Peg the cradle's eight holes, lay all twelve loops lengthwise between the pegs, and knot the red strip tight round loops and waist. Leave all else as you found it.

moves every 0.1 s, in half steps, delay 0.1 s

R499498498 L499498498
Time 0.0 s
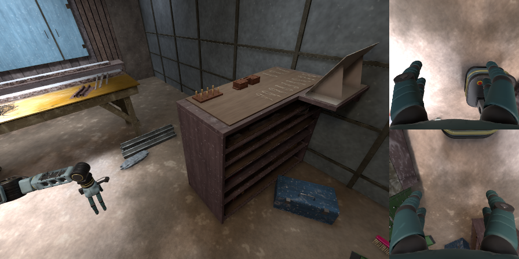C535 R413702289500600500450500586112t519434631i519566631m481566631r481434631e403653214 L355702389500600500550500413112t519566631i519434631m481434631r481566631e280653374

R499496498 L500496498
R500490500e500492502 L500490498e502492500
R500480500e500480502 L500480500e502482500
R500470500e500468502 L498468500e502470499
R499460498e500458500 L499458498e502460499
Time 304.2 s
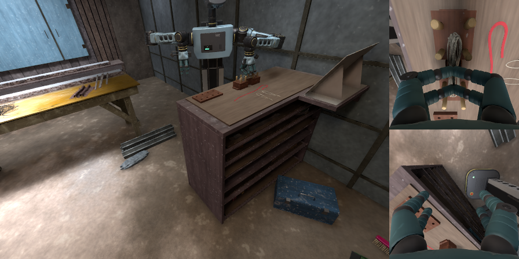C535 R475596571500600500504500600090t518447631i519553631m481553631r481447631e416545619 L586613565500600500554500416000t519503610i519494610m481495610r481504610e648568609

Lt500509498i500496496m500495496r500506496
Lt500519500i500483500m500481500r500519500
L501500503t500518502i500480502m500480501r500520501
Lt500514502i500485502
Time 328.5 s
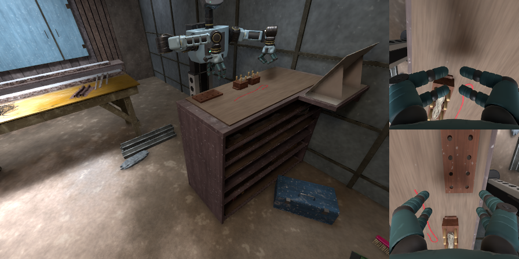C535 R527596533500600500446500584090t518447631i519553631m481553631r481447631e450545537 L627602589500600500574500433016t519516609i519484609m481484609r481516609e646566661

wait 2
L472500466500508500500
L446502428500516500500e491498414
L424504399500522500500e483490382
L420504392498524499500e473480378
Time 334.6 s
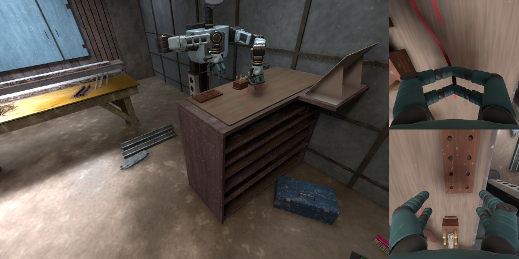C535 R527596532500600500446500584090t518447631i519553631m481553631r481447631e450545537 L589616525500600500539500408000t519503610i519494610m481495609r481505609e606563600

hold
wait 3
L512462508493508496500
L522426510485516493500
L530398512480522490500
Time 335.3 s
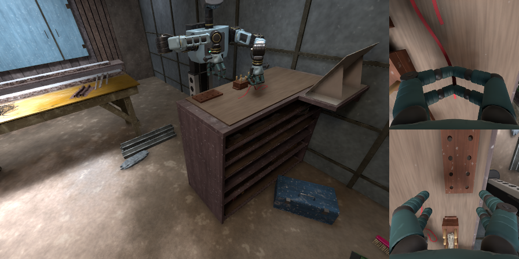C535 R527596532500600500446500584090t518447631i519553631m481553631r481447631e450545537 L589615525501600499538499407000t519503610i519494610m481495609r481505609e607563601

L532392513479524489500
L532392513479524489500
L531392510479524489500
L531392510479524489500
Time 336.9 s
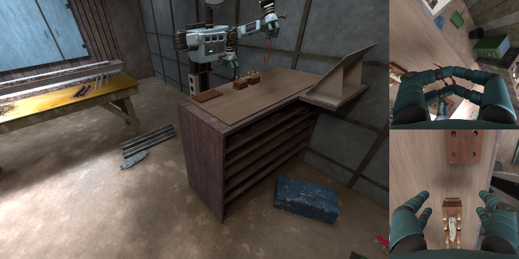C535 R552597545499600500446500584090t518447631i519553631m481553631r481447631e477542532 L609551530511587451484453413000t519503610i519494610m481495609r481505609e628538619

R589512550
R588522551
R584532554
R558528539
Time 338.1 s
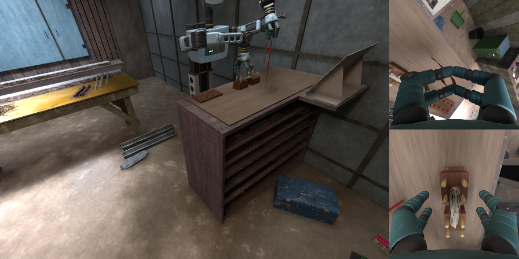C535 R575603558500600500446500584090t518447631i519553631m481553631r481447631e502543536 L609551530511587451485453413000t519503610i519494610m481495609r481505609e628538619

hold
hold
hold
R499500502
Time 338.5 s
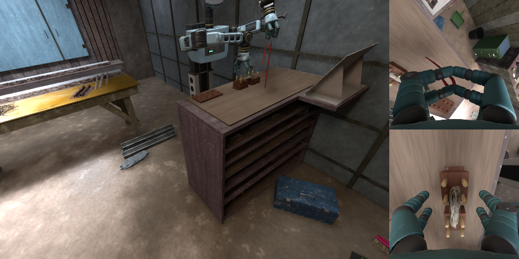C535 R575603558500600500446500584090t518447631i519553631m481553631r481447631e502543536 L608551529511587451485453413000t519503610i519494610m481495609r481505609e628538619

hold
hold
R498522503
R498544503
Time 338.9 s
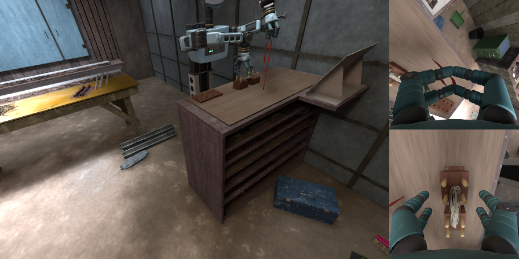C535 R575603558500600500446500584090t518447631i519553631m481553631r481447631e502543536 L608551529511587451485453413000t519503610i519494610m481495609r481505609e628538619

R498562503
R499564502
R498564503500498500500
R498562503
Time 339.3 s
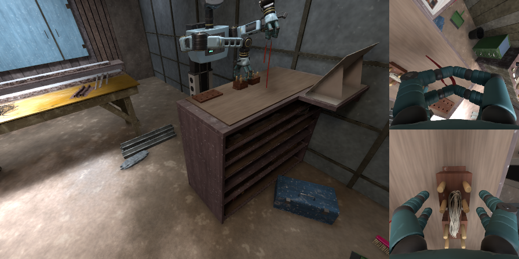C535 R575612558500600500446500584090t518447631i519553631m481553631r481447631e503547536 L608551529511587451485453413000t519503610i519494610m481495609r481505609e628538619

R498542503
hold
R497504501
Rt500504500i500496500m500496500r500505500
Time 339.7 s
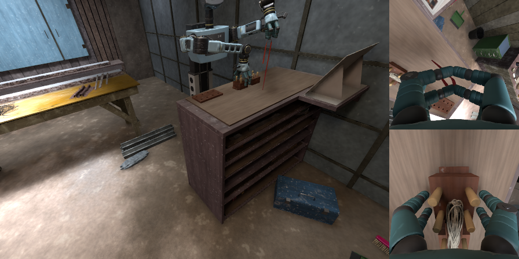C535 R575620559500600500445500584090t518447631i519553631m481553631r481447631e504551536 L608551529511587451485453413000t519503610i519494610m481495609r481505609e628538619

hold
R499498502t500504500i500496500r500505500
Rt500504500i500496500m500496500r500505500
Rt500504500i500496500m500496500r500505500
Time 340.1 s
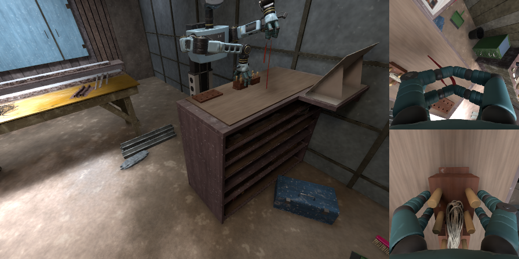C535 R575621559500600500445500584083t518451631i519550631m481550631r481451631e504551536 L608551529511587451485453413000t519503610i519494610m481495609r481505609e628538619

Rt500504500i500496500m500496500r500505500
Rt500504500i500496500m500496500r500505500
Rt500504500i500496500m500496500r500505500
Rt500504500i500496500m500496500r500505500
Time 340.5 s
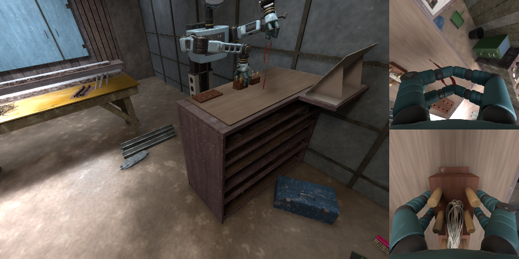C535 R575620559500600500445500584074t518456631i519545631m481546631r481457631e504551536 L608551529511587451485453413000t519503610i519494610m481495609r481505609e628538619

Rt500505500i500496500m500496500r500501500
Rt500499500i500500499m500496500
Rt500506500i500491500m500491500r500510500
Rt500519497i500471495m500472495r500530495
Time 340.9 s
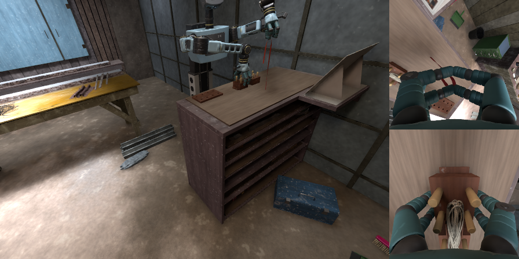C535 R575620559500600500445500583069t518458631i519543631m481543631r481457631e504551536 L608551529511587451485453413000t519503610i519494610m481495609r481505609e628538619

Rt500531493i500455487m500456487r500546486
Rt500533491i500452483m500452483r500550482
hold
Rt500531492i500451483m500452483r500548482
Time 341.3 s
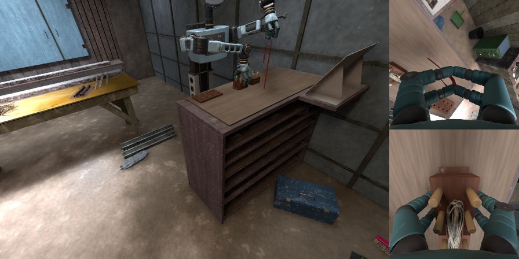C535 R575621559500600500445500584064t518461631i519541631m481541631r481460631e504551536 L608551529511587451485453413000t519503610i519494610m481495609r481505609e628538619

hold
R499496502
R499480502
R499464502
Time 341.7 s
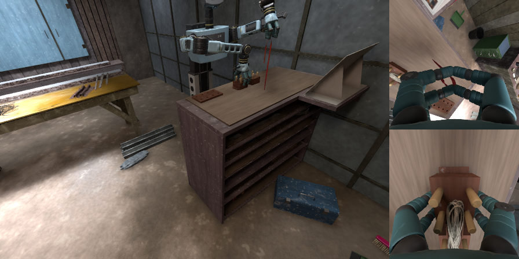C535 R575621559500600500445500584064t518461631i519541631m481541631r481461631e504551536 L608551529511587451485453413000t519503610i519494610m481495609r481505609e628538619

R497450501
R494448498
R480454490
R464460479
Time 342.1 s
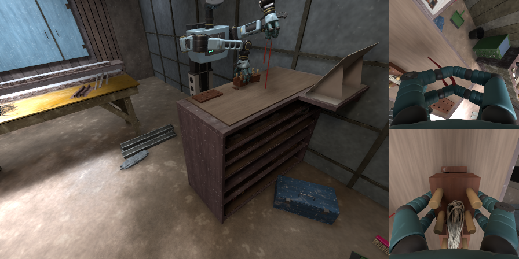C535 R575614558499600500445500583064t518461631i519541631m481541631r481461631e503548536 L608551529511587451485453413000t519503610i519494610m481495609r481505609e628538619

R438474463
R419486448e411492479
R407494441e400496481
R403496440e394498487
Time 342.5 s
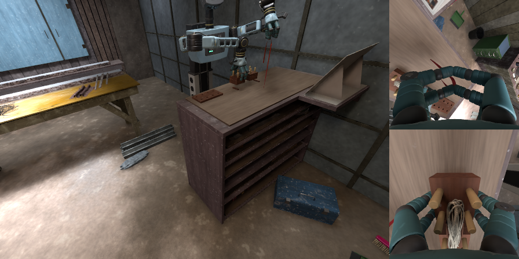C535 R566609553500600500445500583064t518461631i519541631m481541631r481461631e493545533 L609551529511587451485453413000t519503610i519494610m481495609r481505609e628538619

R403496440
R410498445
R437498462
hold
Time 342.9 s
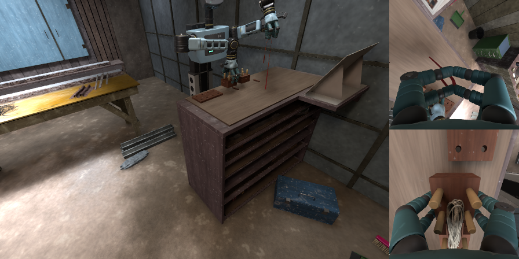C535 R550609542500600500445500583064t518461631i519541631m481541631r481461631e475546531 L608551529511587451485453413000t519503610i519494610m481495609r481505609e628538619

hold
hold
R501496503
hold
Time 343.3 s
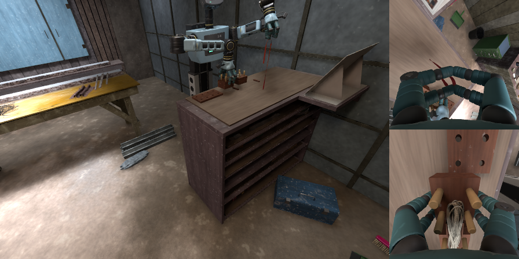C535 R546609539499600500445500583064t518461631i519541631m481541631r481461631e471546532 L608551529511587451485453413000t519503610i519494610m481495609r481505609e628538619

L498500503
L499518509
L500540514500498500500
R501496503501500498500 L497556524506498502500
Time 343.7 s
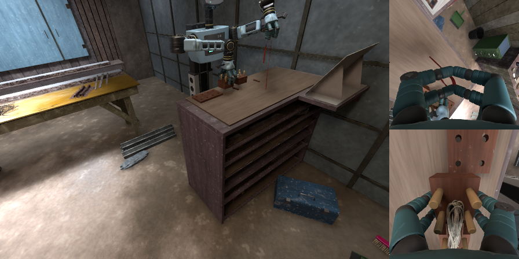C535 R546609539499600500445500584064t518461631i519541631m481541631r481461631e471546532 L608551529511587451485453413000t519503610i519494610m481495609r481505609e628539619

L488558533515498502500
L479556541523500505500
L473556547527500506500
L469556549528500508500
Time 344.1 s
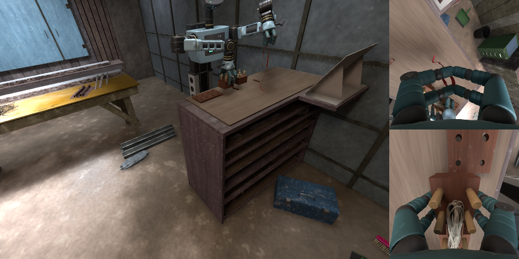C535 R546609539499600500445500584064t518461631i519541631m481541631r481461631e470546532 L607561534510590457486459410000t519503610i519494610m481495609r481505609e631543621

L468556551529500507500
L469556552529500507500
L468554551527502506500
L468554553523500505500
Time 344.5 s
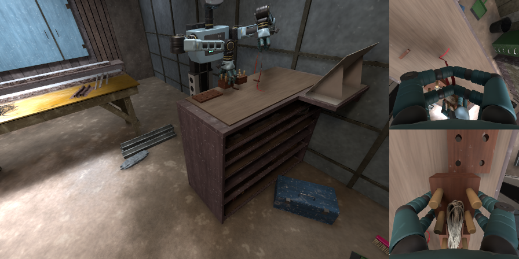C535 R546609539499600500445500584064t518461631i519541631m481541631r481461631e470546532 L601572543507596473487474404000t519503610i519494610m481495609r481505609e631546621

L467552555517500504500e511512512
L466550557512500503500e516510520
L465548558510500504500
L464548560508500503500
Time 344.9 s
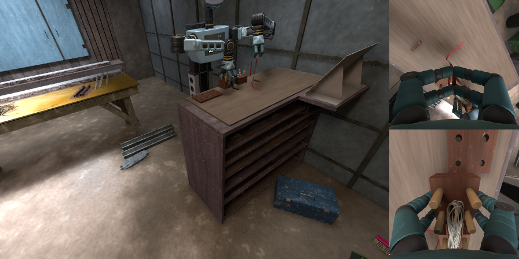C535 R546609539500600500445500584064t518461631i519541631m481541631r481461631e470546532 L596581552504599484488485402000t519503610i519494610m481495609r481505609e633549623

L464548560508500503500
L465548558508500503500
L465548558508500503500
L465548558508500503500
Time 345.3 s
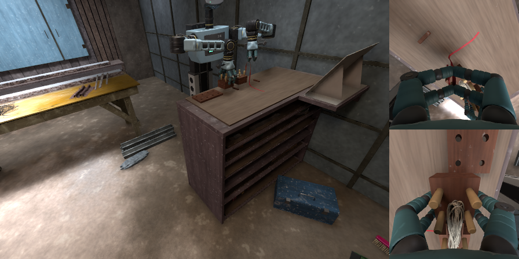C535 R546609539500600500445500584064t518461631i519541631m481541631r481461631e470546532 L589590562503599488488489401000t519503610i519494610m481495609r481505609e635553626

L464548560
L464548560506500502500
L464548560506500502500
L465548558508500503500
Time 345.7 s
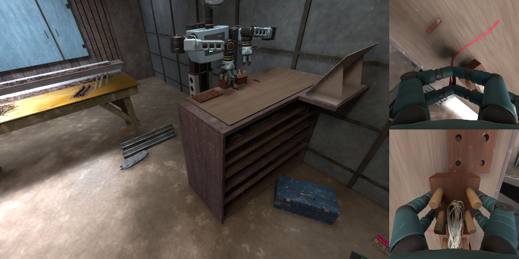C535 R546609539499600500445500583064t518461631i519541631m481541631r481461631e471546532 L583599572502600492488492401000t519503610i519494610m481495609r481505609e637557628

L465548558508500503500
L465548558508500503500
L465548558508500503500
L465548558508500503500
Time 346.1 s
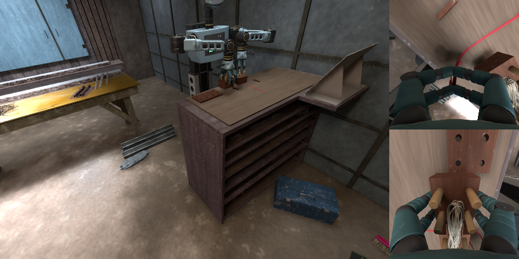C535 R546609539499600500445500584064t518461631i519541631m481541631r481461631e471546532 L577607582501600496488496401000t519503610i519494610m481495609r481505609e638561629

L465546558
L474534545504502500500
hold
L495504508502500501500
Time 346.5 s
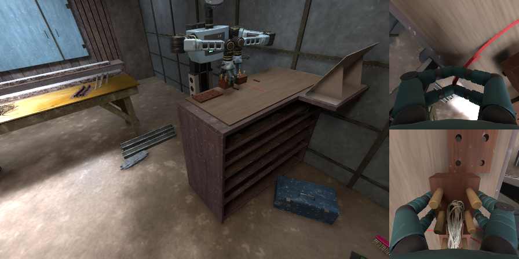C535 R546609539499600500445500584064t518461631i519541631m481541631r481461631e471546532 L571616592500600499488499401000t519503610i519494610m481495609r481505609e637565630

hold
hold
hold
hold
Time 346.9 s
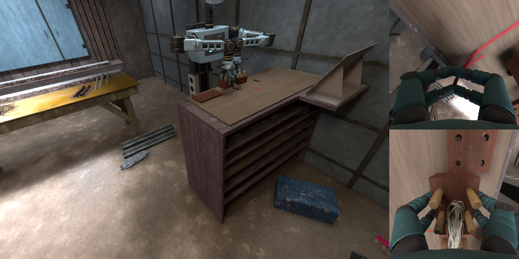C535 R546609539499600500445500583064t518461631i519541631m481541631r481461631e471546532 L571616592500600500488500401000t519503610i519494610m481495609r481505609e637566630

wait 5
R528496523
R560496543
R586496559
R592498564
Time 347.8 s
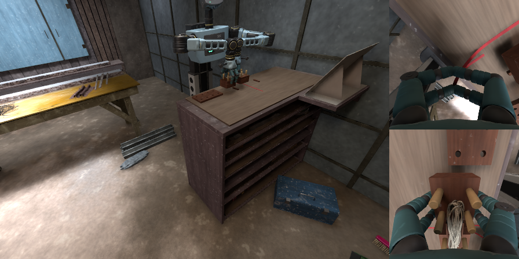C535 R552609543499600500445500583064t518461631i519541631m481541631r481461631e475546531 L570616592500600500488500401000t519503610i519494610m481495609r481505609e637566630

R591498563
R586498559
R572508551498500499500
R557518541496500502500
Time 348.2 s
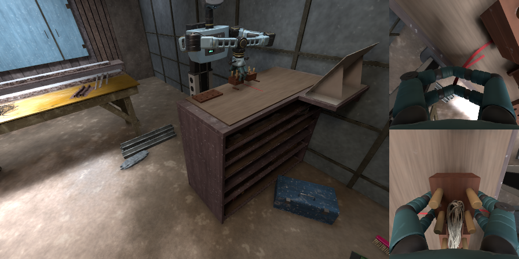C535 R568610554499600500445499584064t518461631i519541631m481541631r481461631e493546533 L571616592500600500488500401000t519503610i519494610m481495609r481505609e637566630

R540526530494500506500
R528526520494500506500
R514524511e532502513
R506520506e513502506
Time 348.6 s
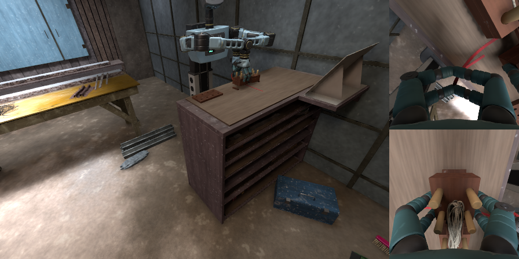C535 R575614558494600496445500584064t518461631i519541631m481541631r481461631e505547537 L571616593500600500488500401000t519503610i519494610m481495609r481505609e637566630

R500512504e508504503
R500504504
R501502503502500497500
R501502503
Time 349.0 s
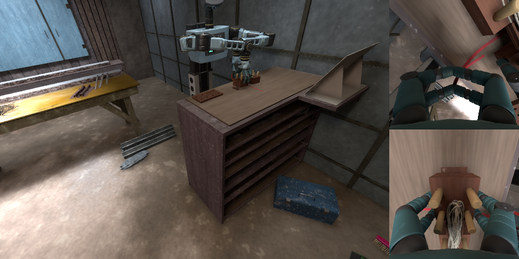C535 R576617559494600496445500584064t518461631i519541631m481541631r481461631e507548538 L571616593500600500488500401000t519503610i519494610m481495609r481505609e637566630

R499504502503500495500
R496508500504500493500
R496510500505500492500
R496510500505500492500
